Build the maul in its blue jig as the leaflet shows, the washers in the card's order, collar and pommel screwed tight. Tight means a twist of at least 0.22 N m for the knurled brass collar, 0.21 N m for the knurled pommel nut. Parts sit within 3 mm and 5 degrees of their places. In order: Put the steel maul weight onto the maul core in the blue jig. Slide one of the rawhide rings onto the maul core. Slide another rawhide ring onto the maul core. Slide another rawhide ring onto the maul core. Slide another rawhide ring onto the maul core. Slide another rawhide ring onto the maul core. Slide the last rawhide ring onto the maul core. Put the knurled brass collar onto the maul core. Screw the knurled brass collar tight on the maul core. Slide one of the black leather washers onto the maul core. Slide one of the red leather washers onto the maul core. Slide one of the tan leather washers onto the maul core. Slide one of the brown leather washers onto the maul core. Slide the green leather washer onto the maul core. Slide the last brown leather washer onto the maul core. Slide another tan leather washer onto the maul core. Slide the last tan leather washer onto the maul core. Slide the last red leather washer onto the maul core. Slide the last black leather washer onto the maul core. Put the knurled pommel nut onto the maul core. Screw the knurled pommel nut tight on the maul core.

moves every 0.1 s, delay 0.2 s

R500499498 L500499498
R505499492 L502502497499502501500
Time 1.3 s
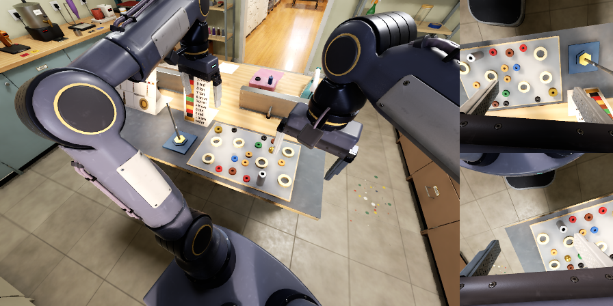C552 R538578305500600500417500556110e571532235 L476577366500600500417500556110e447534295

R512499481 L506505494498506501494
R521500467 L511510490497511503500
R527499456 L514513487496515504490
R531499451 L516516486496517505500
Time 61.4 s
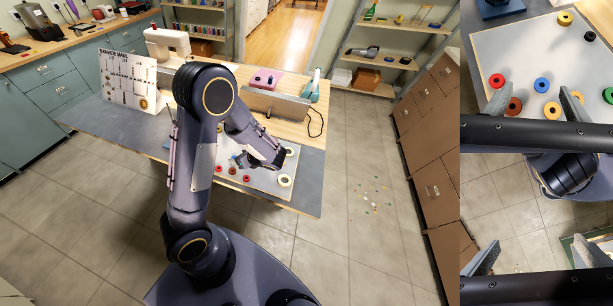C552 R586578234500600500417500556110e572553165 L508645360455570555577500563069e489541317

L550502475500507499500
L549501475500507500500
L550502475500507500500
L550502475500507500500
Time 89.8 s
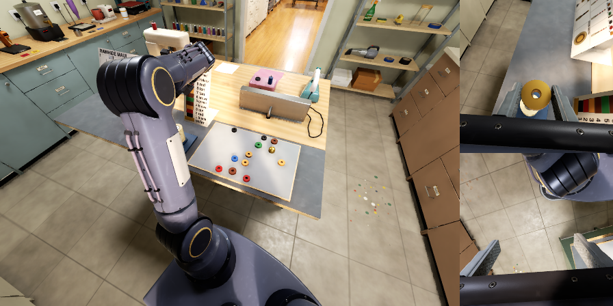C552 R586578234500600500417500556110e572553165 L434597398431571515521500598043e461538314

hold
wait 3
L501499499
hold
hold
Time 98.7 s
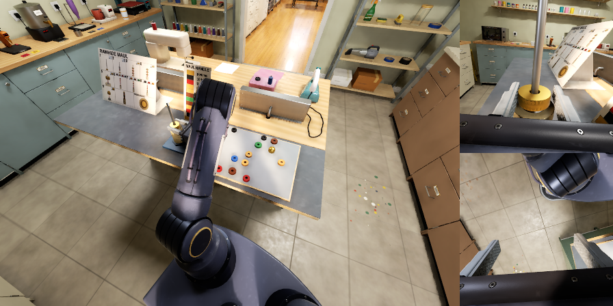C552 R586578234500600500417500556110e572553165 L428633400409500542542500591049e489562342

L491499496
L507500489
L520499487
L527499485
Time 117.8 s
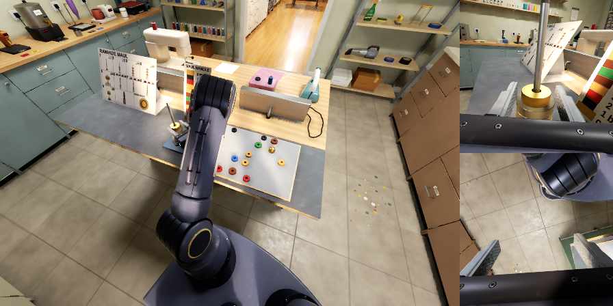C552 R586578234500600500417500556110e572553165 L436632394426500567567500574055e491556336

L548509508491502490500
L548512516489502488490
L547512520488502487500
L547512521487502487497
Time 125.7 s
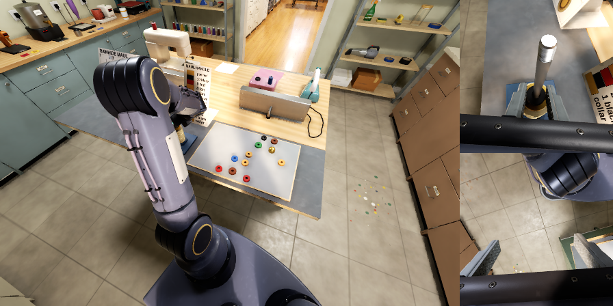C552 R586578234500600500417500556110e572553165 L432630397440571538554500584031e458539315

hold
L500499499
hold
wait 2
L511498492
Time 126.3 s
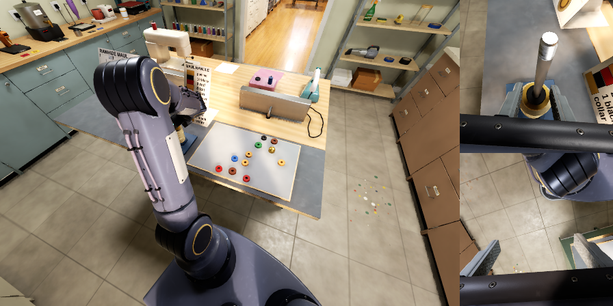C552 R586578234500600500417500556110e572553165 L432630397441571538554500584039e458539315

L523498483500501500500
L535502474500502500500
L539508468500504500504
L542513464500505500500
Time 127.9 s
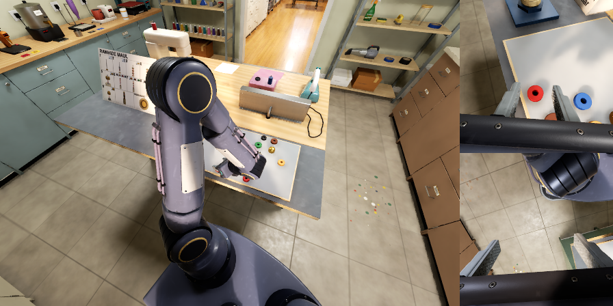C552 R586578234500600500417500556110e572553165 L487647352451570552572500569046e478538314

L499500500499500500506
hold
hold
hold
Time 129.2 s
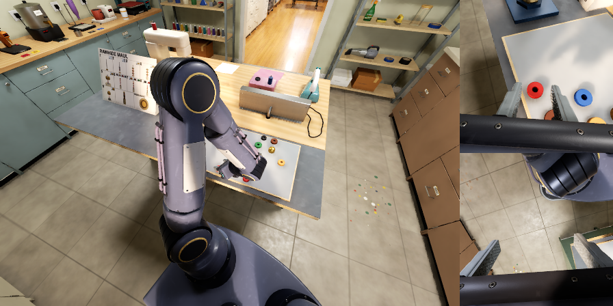C552 R586578234500600500417500556110e572553165 L487649353451571551572500569042e480538315

L494518505
L497516502
L498510500500500500504
hold
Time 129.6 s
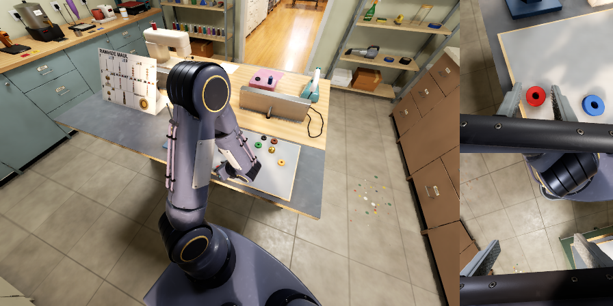C552 R586578234500600500417500556110e572553165 L484656356451570551572500569042e484542320

hold
L500499500500501500464
hold
hold
hold
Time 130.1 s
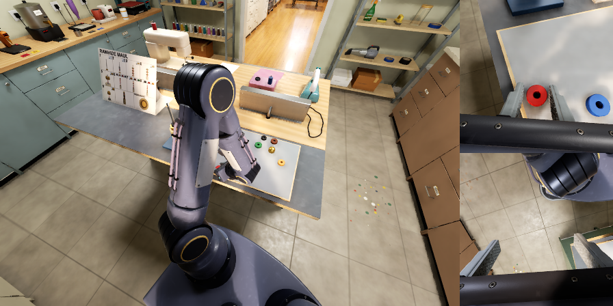C552 R586578234500600500417500556110e572553165 L484658356451570552573500569036e487543322

hold
hold
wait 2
L498487500
L496474502500499499500
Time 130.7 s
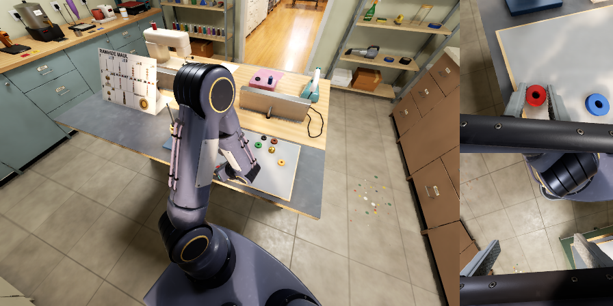C552 R586578234500600500417500556110e572553165 L484658356451570552573500569030e486543322

L487463510500498499500
L477460518500497500500
L470459523500496501500
L468460525500496501500
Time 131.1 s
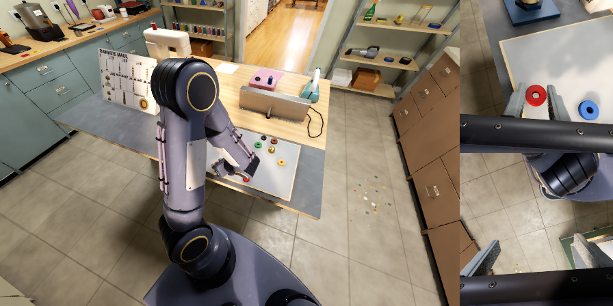C552 R586578234500600500417500556110e572553165 L482649357451571551572499570030e476538316

L468460526500496500500
L468460526501496500500
L468461525501496500500
L468461525500496501500
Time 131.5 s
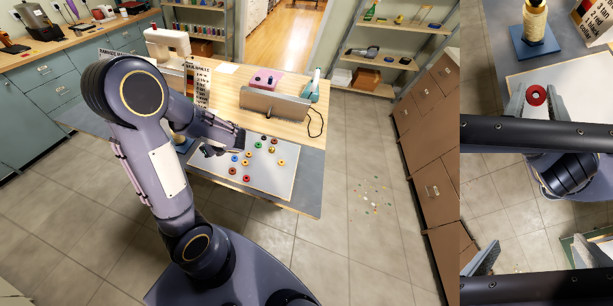C552 R586578234500600500417500556110e572553165 L469633367448571548568500573030e458535305

L468461525500496501500
L469461526500496500500
L469461526501496500500
L468462526501495500500
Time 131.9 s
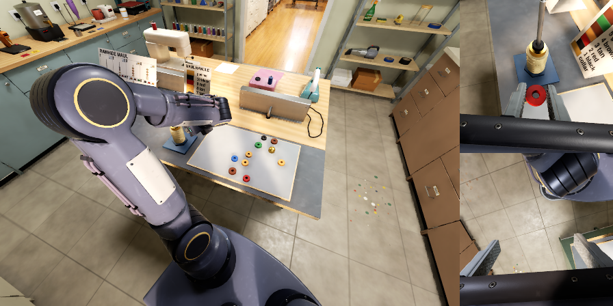C552 R586578234500600500417500556110e572553165 L456616378445571545563500577030e450534297

L466467527500495501500
L465473528500496501500
L468485526501496500500
L475495520501497500500
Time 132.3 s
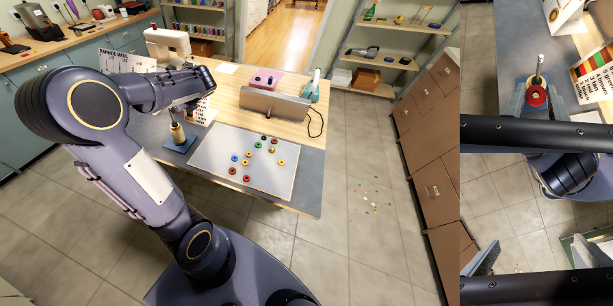C552 R586578234500600500417500556110e572553165 L443601389443571541558500581030e449534296

L486500512
L495500504
hold
hold
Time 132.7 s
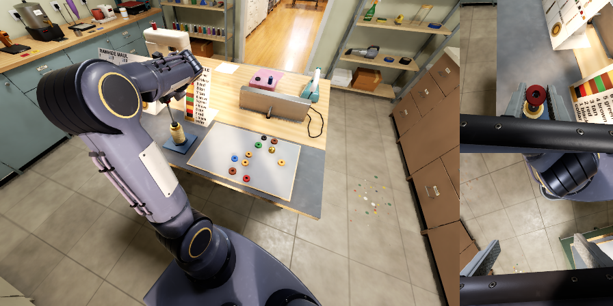C552 R586578234500600500417500556110e572553165 L432598397441571539555500584030e452535301

hold
hold
L501500499
hold
hold
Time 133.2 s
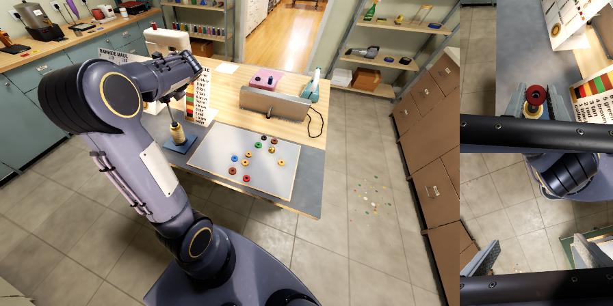C552 R586578234500600500417500556110e572553165 L432598397441570539555500584030e452535301

L500499499
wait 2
L500501500
L499503500
L499508500
L499514500
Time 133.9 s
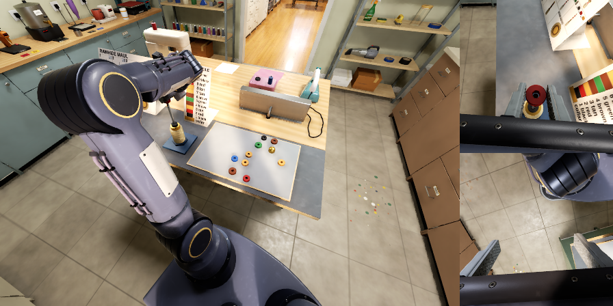C552 R586578234500600500417500556110e572553165 L432598397441570539555500584030e452535301

L499527499
L500540499
L500548499
L501551499
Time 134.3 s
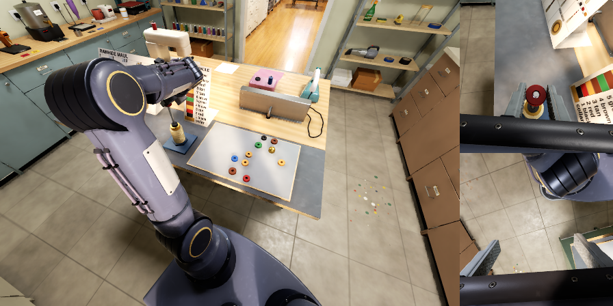C552 R586578234500600500417500556110e572553165 L432604397440570539555500584030e453535303

L500542499
L500529499500500500514
L500515499500500500512
hold
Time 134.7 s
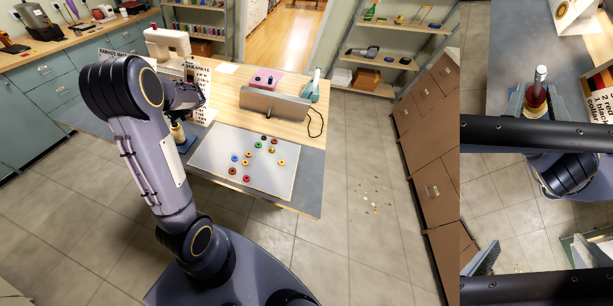C552 R586578234500600500417500556110e572553165 L432623397440570539555500584030e458537311

hold
L500499499
hold
hold
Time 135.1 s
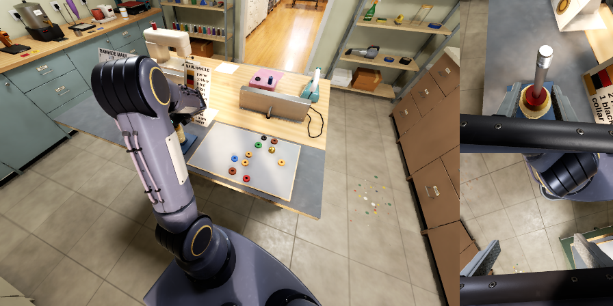C552 R586578234500600500417500556110e572553165 L432628397440570539555500584042e459538314

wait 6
L510498493
L522498485
L536501479500502500500
L544505477500504500500
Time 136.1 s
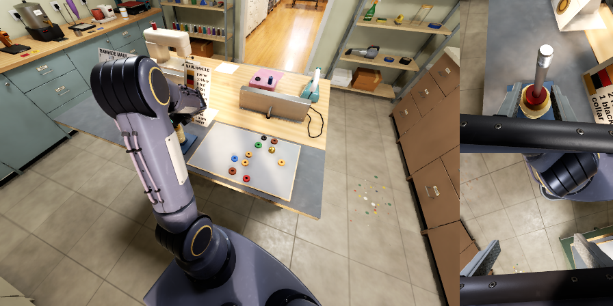C552 R586578234500600500417500556110e572553165 L433627397440570539555500584042e459538313

L549510477500505500500
L551512477500506500500
L551514477500506500500
L551514477500506499500
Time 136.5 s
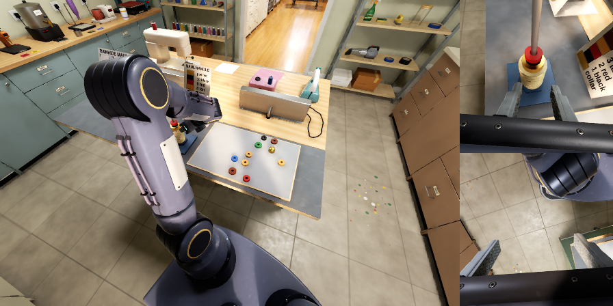C552 R586578234500600500417500556110e572553165 L450629388442570542558500581042e460536310

L551514478499506500500
L550514478499507500500
L551514478500507500500
L551514477500506499505
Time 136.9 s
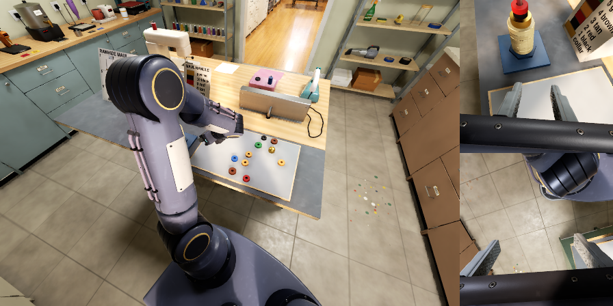C552 R586578234500600500417500556110e572553165 L474636378446570547566500575042e470537313

L551514478500506499500
L550513478500506500500
L549513478499507500500
L548513478499506500497
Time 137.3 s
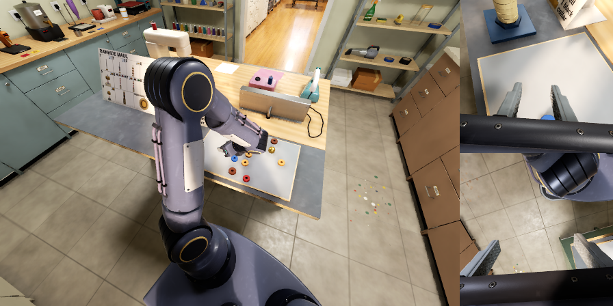C552 R586578234500600500417500556110e572553165 L493641370451570551572500569042e479539315

L541511482500505499500
L531508486500504499500
L516504492
L505502497
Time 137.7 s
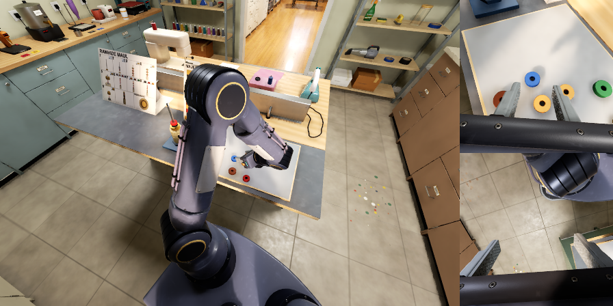C552 R586578234500600500417500556110e572553165 L512646362455570555578500563047e493542316

hold
hold
hold
hold
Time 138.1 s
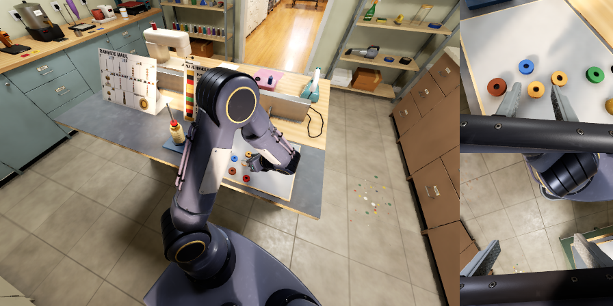C552 R586578234500600500417500556110e572553165 L517647360457571556579500561044e497543316

hold
hold
L498499500
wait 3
L496505504
L494512508500501500500
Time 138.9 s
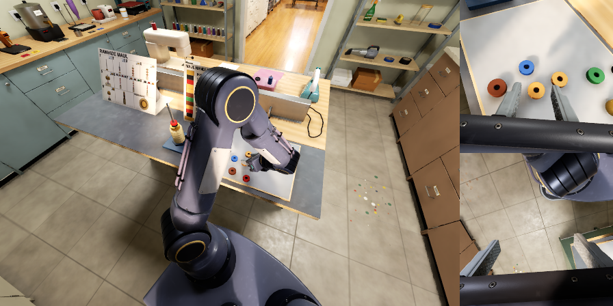C552 R586578234500600500417500556110e572553165 L517647360457571556579500561044e496543316

L492517509
L493519508500501500495
L495518505
L498516502
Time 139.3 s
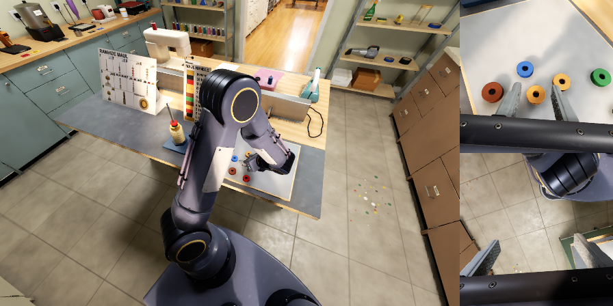C552 R586578234500600500417500556110e572553165 L515653363457571556579500561044e498545318

L499510500500500500505
hold
hold
L499499500500500500461
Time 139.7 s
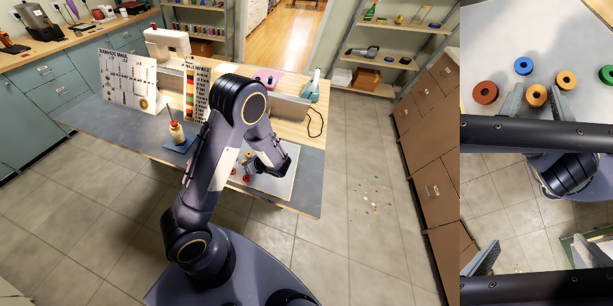C552 R586578234500600500417500556110e572553165 L514658364457571556580500561039e502549321

hold
hold
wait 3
L498486500
L493473502
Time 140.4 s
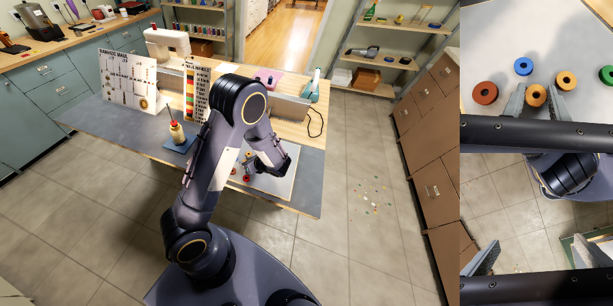C552 R586578234500600500417500556110e572553165 L514658365457571556580500561032e502549321

L480465507500498500500
L466464513500495500500
L457464517500494500500
L455465518500494500500
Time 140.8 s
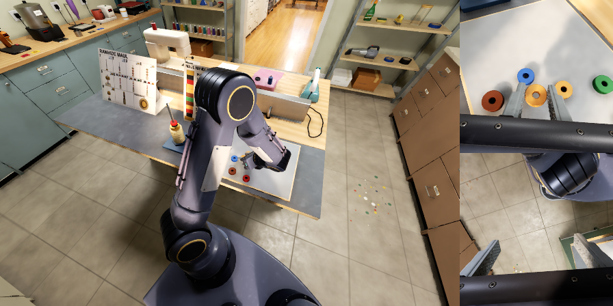C552 R586578234500600500417500556110e572553165 L510649366456571556579500561032e494543318

L454466518500495500500
L455466518500495500500
L455466518501495500500
L455466518501494501500
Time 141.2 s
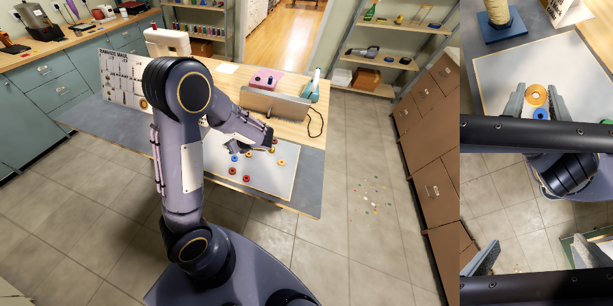C552 R586578234500600500417500556110e572553165 L493635373453571552574500567032e475537313

L454465519501494501500
L455466518500494500500
L454465518500494500500
L454466518500495500500
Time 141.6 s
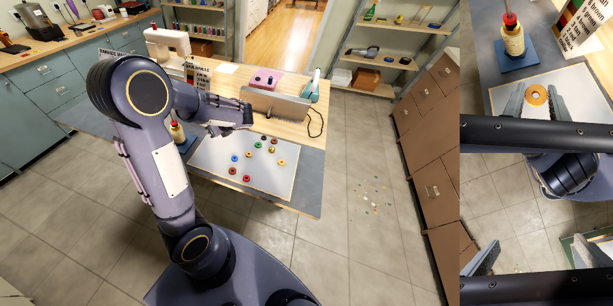C552 R586578234500600500417500556110e572553165 L474621380448571548569500573032e461535306

L456467518501495500500
L455466519501495500500
L454470519500494501500
L452476519500494501500
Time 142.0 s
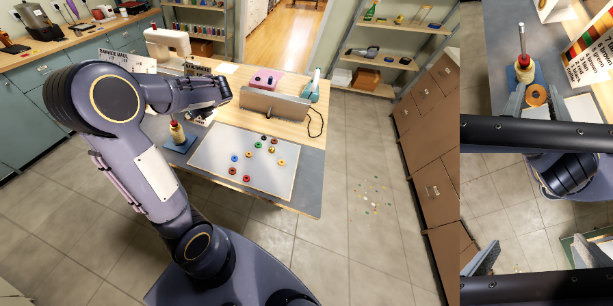C552 R586578234500600500417500556110e572553165 L455607388445571544563500578032e452534300

L458487517500495500500
L467497513501496500500
L481500508
L493500502
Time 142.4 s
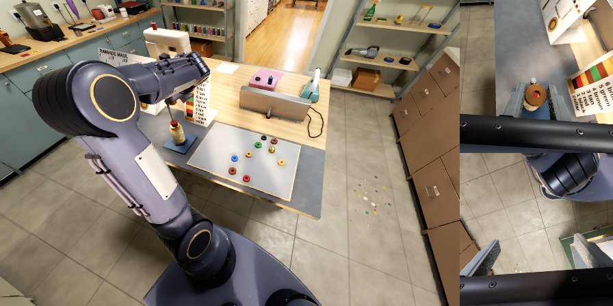C552 R586578234500600500417500556110e572553165 L437597395442571539556500583032e451534300

hold
hold
hold
hold
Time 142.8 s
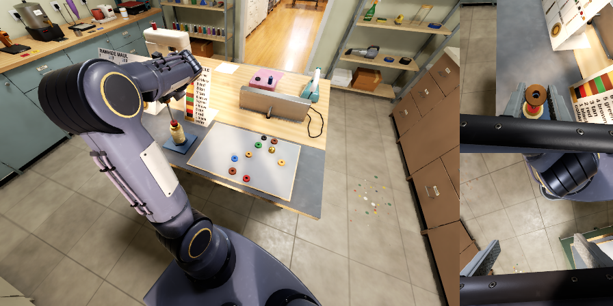C552 R586578234500600500417500556110e572553165 L432598397441571539555500584032e452535301

L501500500
hold
L501499499
hold
hold
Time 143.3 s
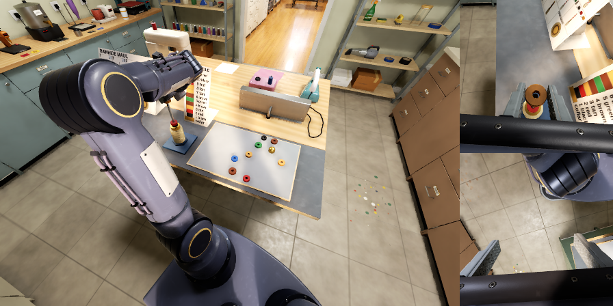C552 R586578234500600500417500556110e572553165 L432598397441571539555500584032e452535301

hold
L499501500
L499503500
L499508500
L499514499
L499524499
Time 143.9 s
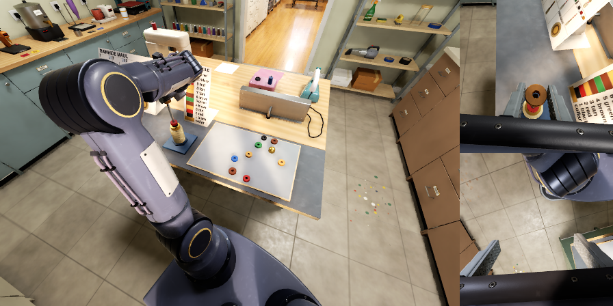C552 R586578234500600500417500556110e572553165 L432598397441571539555500584032e452535301

L500536499
L500544500
L501547499
L501539499
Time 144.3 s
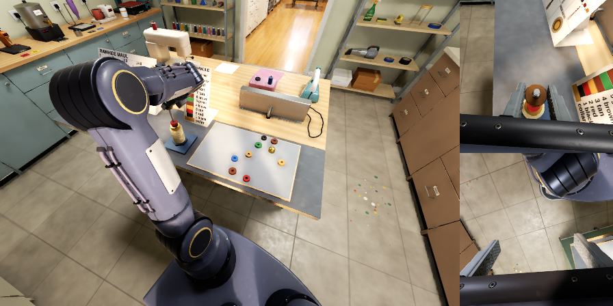C552 R586578234500600500417500556110e572553165 L432608397441570539555500584032e454535304

L500526499500500500515
L500513499499500499512
hold
hold
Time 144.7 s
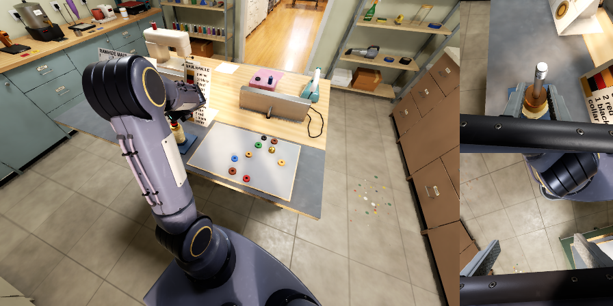C552 R586578234500600500417500556110e572553165 L432624397440570539554500584032e458537311

L500500499
hold
hold
hold
hold
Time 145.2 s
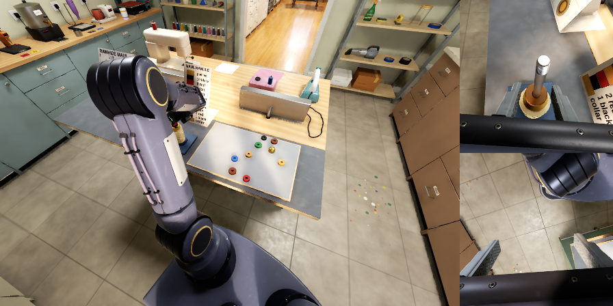C552 R586578234500600500417500556110e572553165 L432625397441571538554501584044e458538312

L509498493
L520498486501501500500
L532501478501502500500
L538506473500504501500
L541511470499505500500
